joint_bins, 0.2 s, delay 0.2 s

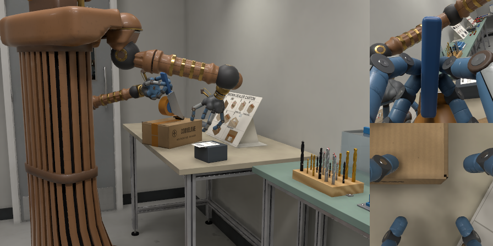R joints 58 78 -96 98 104 -67 79, 677 -202 112, -3 53 -85, 71 -59 -39, 120, tips 0 -70 179, 69 0 179, 0 70 179, -69 0 179. L joints 62 51 -97 121 140 -37 36, 502 -79 326, -8 -98 17, -89 15 43, 21, tips 0 22 178, 22 -5 177, 10 -19 175, -16 6 174. Torso joints 370. Base. Camera -1049 -1582 467, 74 65 -16, 66 -75 0

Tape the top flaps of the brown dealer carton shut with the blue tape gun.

129 128 128 130 128 128 129 137 128 128 128 128 128 128 128 128 128 128 128 128 128 128 128 128 128 128 128 9 128 128 128 128 128 128 128 128 128 128 128 128 128 129 128 128
